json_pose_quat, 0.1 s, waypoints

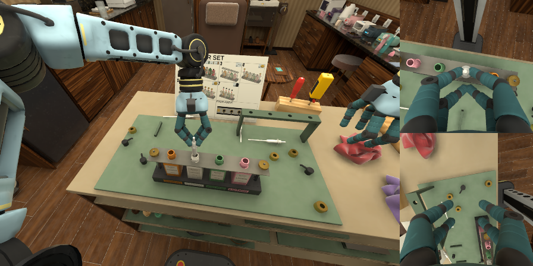R 442 -351 256, 0 0 -100, -99 17 0, 43, tips 19 -30 131, 19 29 131, -19 30 131, -19 -30 131. L 406 62 207, -45 -9 -89, -16 99 -2, 7, tips 19 10 130, 19 -12 130, -19 -4 131, -19 6 130. Base. Camera 132 9 546, 66 9 -74, 13 -99 0
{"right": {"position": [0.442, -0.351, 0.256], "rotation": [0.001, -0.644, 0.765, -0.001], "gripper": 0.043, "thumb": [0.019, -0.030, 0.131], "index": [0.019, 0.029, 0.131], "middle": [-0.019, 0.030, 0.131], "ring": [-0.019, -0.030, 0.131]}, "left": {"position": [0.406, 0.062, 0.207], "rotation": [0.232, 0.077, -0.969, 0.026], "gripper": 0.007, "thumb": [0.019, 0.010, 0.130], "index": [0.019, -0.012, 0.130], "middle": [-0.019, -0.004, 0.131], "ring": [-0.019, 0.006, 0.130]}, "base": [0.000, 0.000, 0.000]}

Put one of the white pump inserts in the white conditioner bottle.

{"right": {"position": [0.442, -0.351, 0.257], "rotation": [0.000, -0.643, 0.765, -0.003], "gripper": 0.044, "index": [0.019, 0.030, 0.131]}, "left": {"rotation": [0.237, 0.075, -0.968, 0.026], "gripper": 0.000, "thumb": [0.019, -0.005, 0.123], "index": [0.019, 0.014, 0.116], "middle": [-0.019, 0.021, 0.114], "ring": [-0.019, -0.018, 0.115]}, "base": [0.001, 0.001, 0.000]}
